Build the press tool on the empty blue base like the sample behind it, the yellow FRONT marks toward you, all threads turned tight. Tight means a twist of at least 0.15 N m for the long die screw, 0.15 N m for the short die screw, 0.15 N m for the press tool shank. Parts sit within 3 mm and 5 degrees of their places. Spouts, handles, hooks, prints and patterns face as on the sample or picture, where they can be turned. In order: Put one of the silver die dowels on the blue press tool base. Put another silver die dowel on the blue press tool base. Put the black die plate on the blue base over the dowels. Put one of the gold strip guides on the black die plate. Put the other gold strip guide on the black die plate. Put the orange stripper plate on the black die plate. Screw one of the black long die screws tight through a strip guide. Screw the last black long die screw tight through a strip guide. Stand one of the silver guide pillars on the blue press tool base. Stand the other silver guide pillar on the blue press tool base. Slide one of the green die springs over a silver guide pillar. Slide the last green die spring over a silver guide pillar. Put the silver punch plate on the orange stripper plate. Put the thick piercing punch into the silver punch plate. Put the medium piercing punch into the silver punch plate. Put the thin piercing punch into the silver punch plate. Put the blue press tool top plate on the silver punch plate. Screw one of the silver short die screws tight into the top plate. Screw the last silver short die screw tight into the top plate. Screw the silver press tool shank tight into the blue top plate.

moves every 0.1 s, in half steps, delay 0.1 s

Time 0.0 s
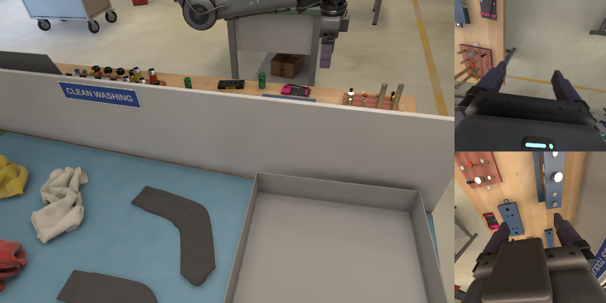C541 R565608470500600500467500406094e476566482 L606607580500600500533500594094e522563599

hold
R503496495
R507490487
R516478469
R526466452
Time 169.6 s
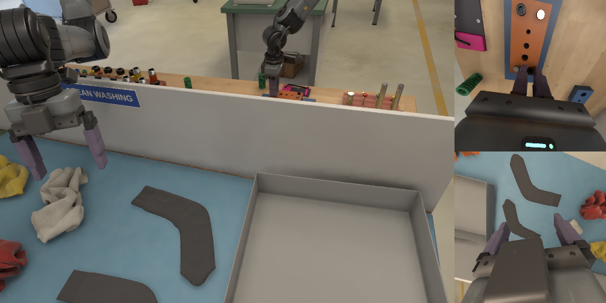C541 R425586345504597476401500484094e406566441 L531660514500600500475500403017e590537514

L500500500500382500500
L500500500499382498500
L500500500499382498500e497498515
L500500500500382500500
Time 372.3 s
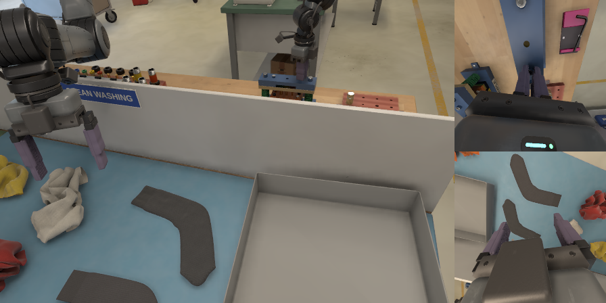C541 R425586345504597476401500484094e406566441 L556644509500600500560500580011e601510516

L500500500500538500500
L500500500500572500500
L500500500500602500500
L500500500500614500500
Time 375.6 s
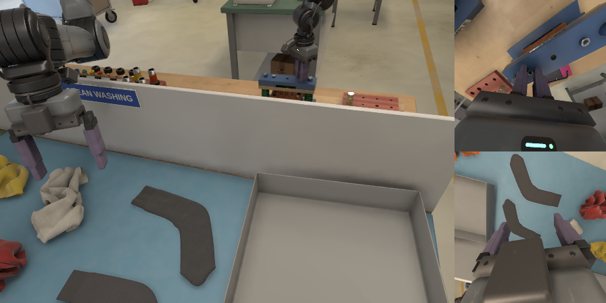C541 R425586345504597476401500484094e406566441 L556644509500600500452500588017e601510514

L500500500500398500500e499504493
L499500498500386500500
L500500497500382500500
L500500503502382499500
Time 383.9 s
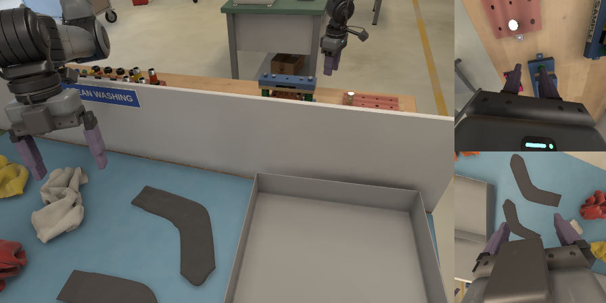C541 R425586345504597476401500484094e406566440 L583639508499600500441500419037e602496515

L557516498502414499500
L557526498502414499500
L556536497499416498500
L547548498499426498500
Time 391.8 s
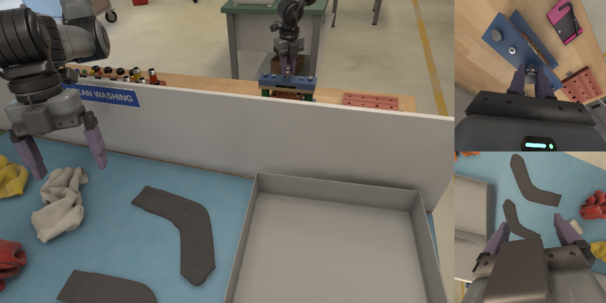C541 R425586345504597476401500484094e406566441 L544639513500600500598500519024e600514514

L499504498500614500500
L499504498500614500500
L499504498500614500500e501504489
L499504498500614500500
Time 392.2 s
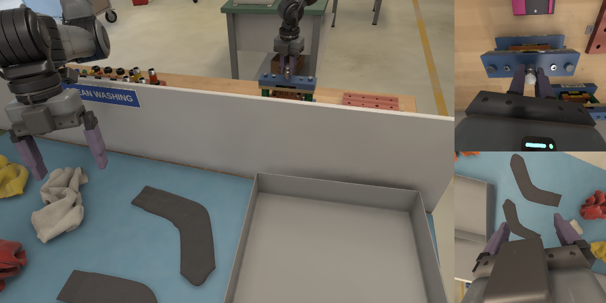C541 R425586345504597476401500484094e406566441 L544639513500600500578500438024e600514514

L499504498500614500500
L497504500500616500500
L497504500500616500500
L497504500500614500500
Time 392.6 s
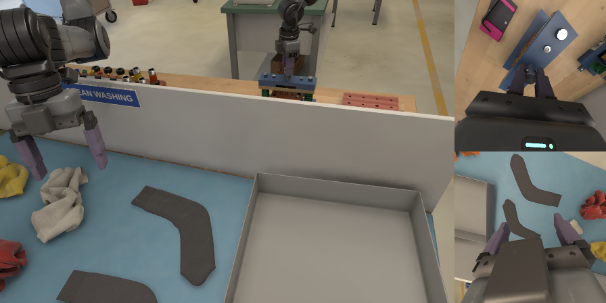C541 R425586345504597476401500484094e406566440 L544639513500600500504500400024e600514512

L497504500500614500500
L497504500500616500500
L498504501500614500500
L498504501500614500500e498506491
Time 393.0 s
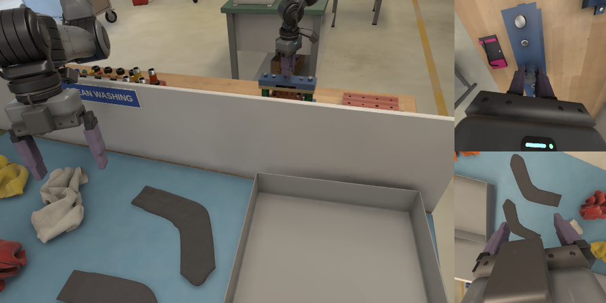C541 R425586345504597476401500484094e406566440 L544639513500600500427500432024e600514512

L498504501500616500500
L498504501500616500500
L498504501500614500500
L498504501500614500500
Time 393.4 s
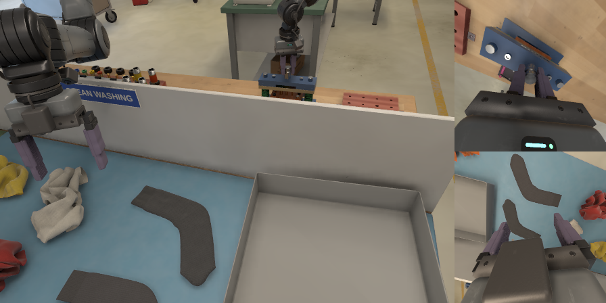C541 R425586345504597476401500484094e406566441 L544639513500600500401500511024e600514511

L498504501500614500500
L500504500500610500500
L500504500500584500500e501504489
L500502500500554500500
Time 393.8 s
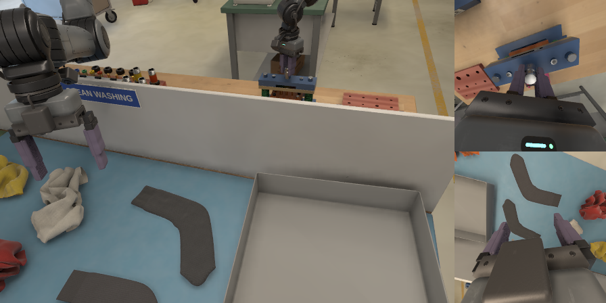C541 R425586345504597476401500484094e406566441 L543639513500600500440500580024e600514510

L500502500500526500500
L500502500500508500500
hold
hold
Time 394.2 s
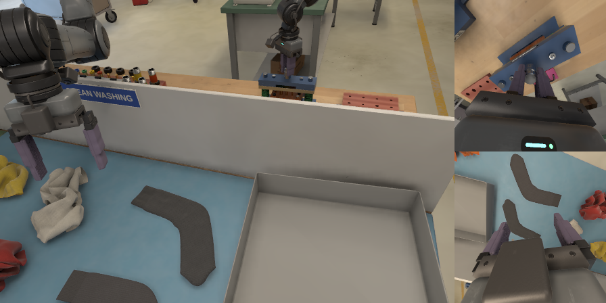C541 R425586345504597476401500484094e406566440 L543639513500600500454500589024e600515509

L500500500
hold
hold
hold
L500500500500500500510
L500500500500500500506
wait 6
L500502500500484500500
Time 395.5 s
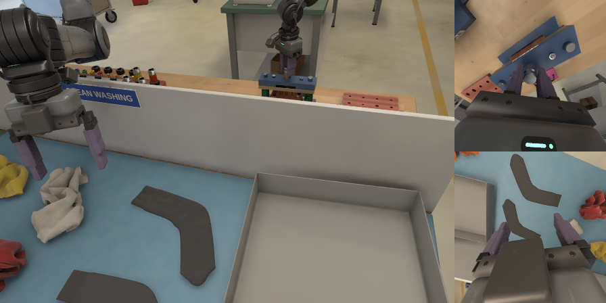C541 R425586345504597476401500484094e406566440 L543639513500600500454500589030e600515509

L500504500500462500500
L500502500500432500500
L501500502500406500500
L501500502500396500500
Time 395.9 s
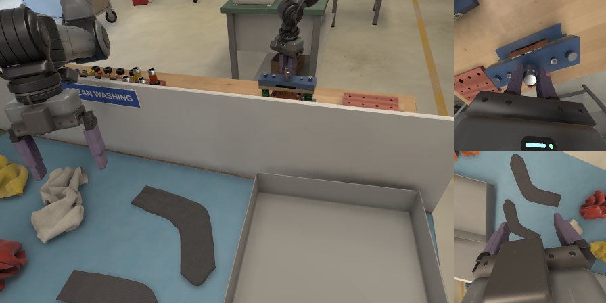C541 R425586345504597476401500484094e406566440 L543640513500600500430500572030e600515509

L500500500500392500500
L502500499500392500500
L500500500500392500500
L500500500500392500500
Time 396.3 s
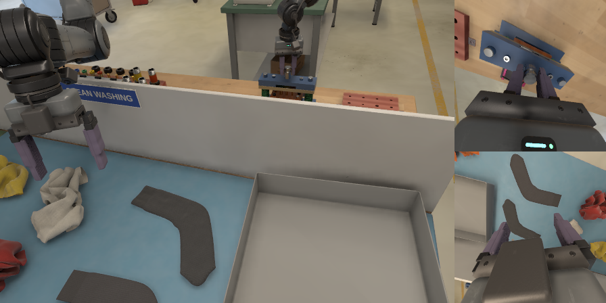C541 R425586345504597476401500484094e406566440 L543640513500600500400500499030e600514511

L500500500500392500500
L501500502500392500500
L502500499499390498500e501502494
L500500500502392499500
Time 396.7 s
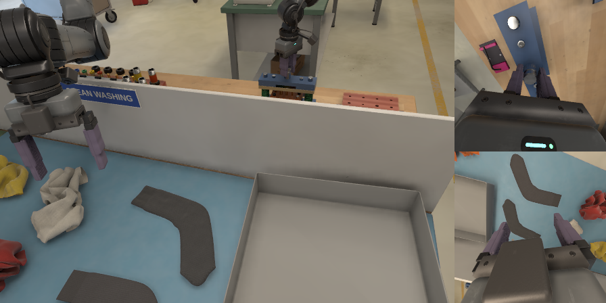C541 R425586345504597476401500484094e406566440 L543640513499600500433499426030e600514512

L499500498500392500500
L500500500500392500500
L501500502500392500500
L500500500500392500500
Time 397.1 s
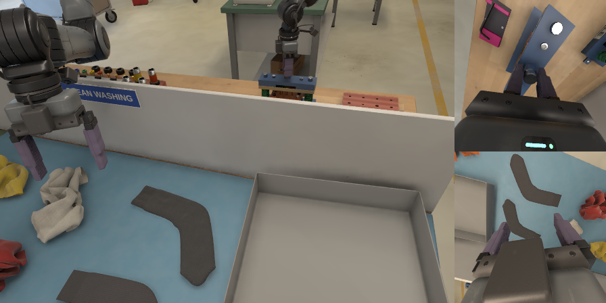C541 R425586345504597476401500484094e406566440 L543640513500600500509500400030e600514512

L500500500500392500500
L500500500500392500500
L500500500500392500500
L500500500500392500500
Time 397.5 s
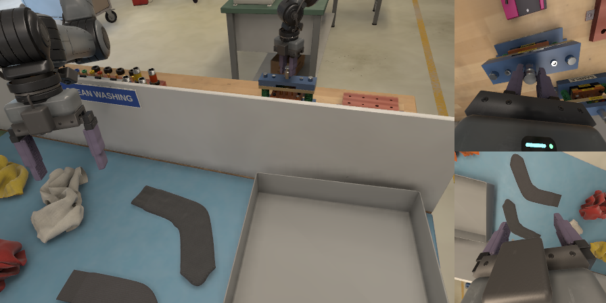C541 R425586345504597476401500484094e406566440 L544640513500600500579500439030e600514513

L500500500500392500500
L500500500500392500500
L500500500500392500500
L500500500500392500500
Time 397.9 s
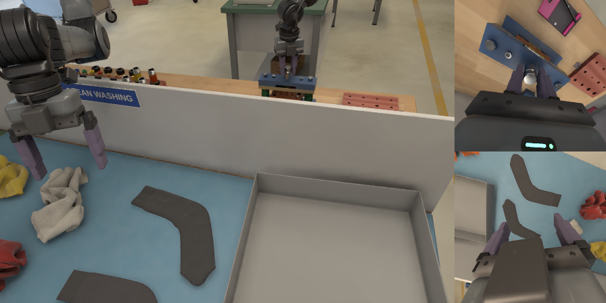C541 R425586345504597476401500484094e406566440 L544640513500600500599500517030e600514514

L500500500500396500470
L500500500500420500500e501500494
L500500500500450500500
L500500500500476500500
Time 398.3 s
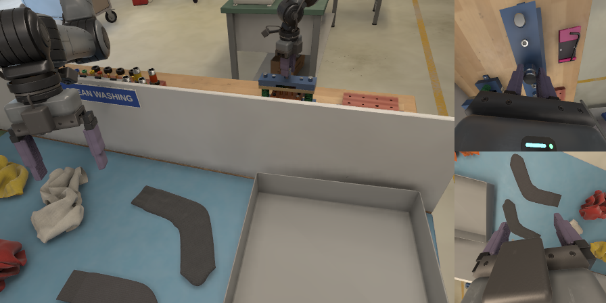C541 R425586345504597476401500484094e406566440 L543640513500600500562500578025e600514514

hold
hold
L500500500500516500500
L500500500500538500500
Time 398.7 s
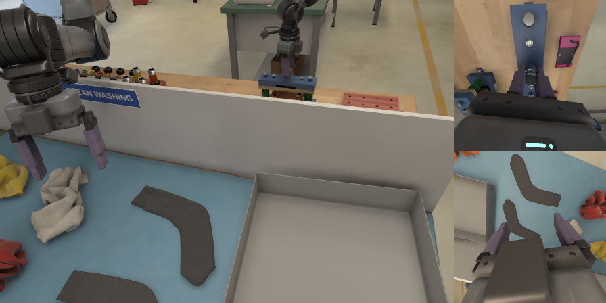C541 R425586345504597476401500484094e406566440 L543640513500600500553500585024e600514513

L500500500500568500500
L500500500500594500500
L500500500500606500500
L500500500500610500500
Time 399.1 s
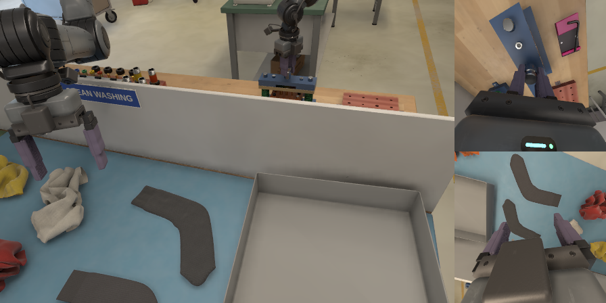C541 R425586345504597476401500484094e406566440 L544640513500600500587500550024e600514513

L500500500500610500500
L500500500500610500500
L500500500500608500500
L500500500501608502500
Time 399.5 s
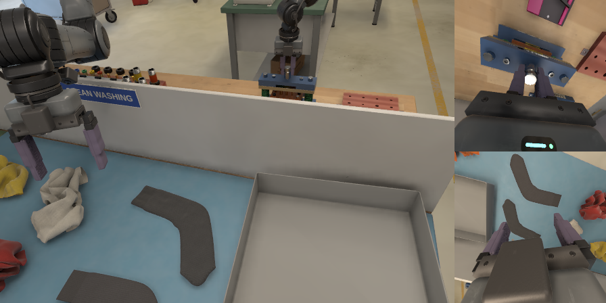C541 R425586345504597476401500484094e406566440 L544640513500600500595500469024e600514513

L500500500501610502500e500502490
L500500500500610500500
L500500500500610500500
L500500500500610500500
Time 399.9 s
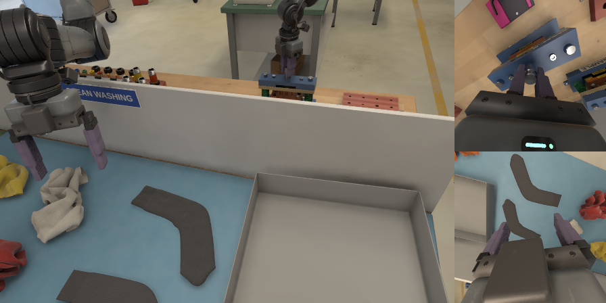C541 R425586345504597476401500484094e406567440 L544640513500600500542500409024e600514512

L500500500500608500500
L500500500500608500500
L500500500500610500500
L500500500500610500500
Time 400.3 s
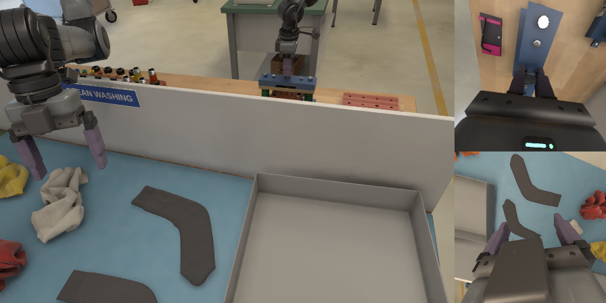C541 R425586345504597476401500484094e406566440 L544640513500600500461500408024e600515512

L500500500500608500500
L500500500500608500500
L500500500500610500500e500502490
L500500500500610500500
